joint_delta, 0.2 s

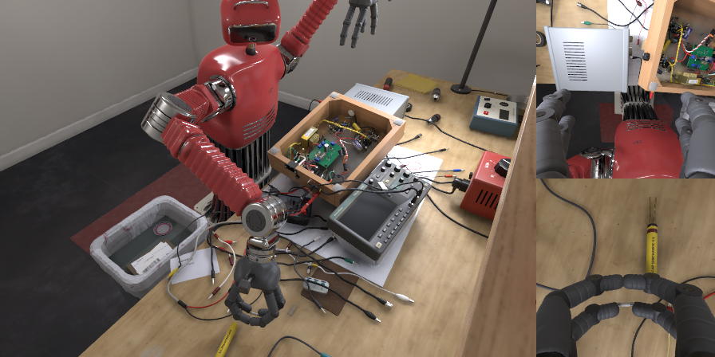R joints -34 127 20 69 -82 62 -12, 609 -674 838, 15 -43 -89, -95 -32 0, 0, tips 18 -8 130, 18 4 130, -18 15 131, -18 -15 131. L joints 165 23 -110 79 -36 109 -35, 439 116 1189, 0 0 -100, 0 -100 0, 126, tips 18 74 147, 18 -74 147, -18 -74 147, -18 74 147. Torso joints 242. Camera 857 -942 1535, -45 62 -64, 81 58 -1

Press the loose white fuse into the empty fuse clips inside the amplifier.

R512500498505500508500501t500502499i500497498m500497498r500503498 L500501500501500500500500
